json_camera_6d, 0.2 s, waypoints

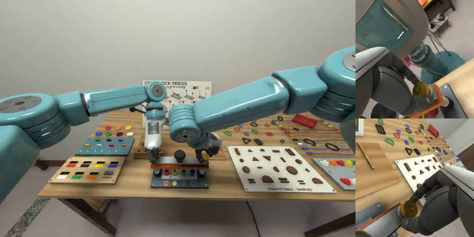R 101 137 426, -1 81 59, 92 -23 32, 16, tips 11 25 124, 17 68 125, 6 45 63. L -82 136 427, 1 81 58, -12 -58 81, 17, tips 23 -24 124, 16 -67 125, 7 -45 62. Base. Head 0 35. Camera 497, 0 -81 -58
{"right": {"position": [0.101, 0.137, 0.426], "rotation": [-0.394, -0.543, 0.742, 0.919, -0.226, 0.323], "gripper": 0.016, "thumb": [0.011, 0.025, 0.124], "index": [0.017, 0.068, 0.125], "middle": [0.006, 0.045, 0.063]}, "left": {"position": [-0.082, 0.136, 0.427], "rotation": [-0.993, 0.072, -0.091, -0.116, -0.576, 0.809], "gripper": 0.017, "thumb": [0.023, -0.024, 0.124], "index": [0.016, -0.067, 0.125], "middle": [0.007, -0.045, 0.062]}, "base": [0.000, 0.000, 0.000], "head": [-0.001, 0.619]}

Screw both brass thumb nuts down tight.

{"right": {"position": [0.101, 0.125, 0.417], "rotation": [-0.393, -0.544, 0.741, 0.919, -0.225, 0.323], "gripper": 0.029, "thumb": [0.014, 0.016, 0.124], "index": [0.016, 0.078, 0.125], "middle": [0.006, 0.045, 0.069]}, "left": {"position": [-0.082, 0.123, 0.418], "rotation": [-0.993, 0.071, -0.091, -0.115, -0.577, 0.809], "gripper": 0.028, "thumb": [0.017, -0.015, 0.124], "index": [0.015, -0.076, 0.126], "middle": [0.007, -0.043, 0.069]}, "base": [0.000, 0.000, 0.000], "head": [-0.002, 0.622]}
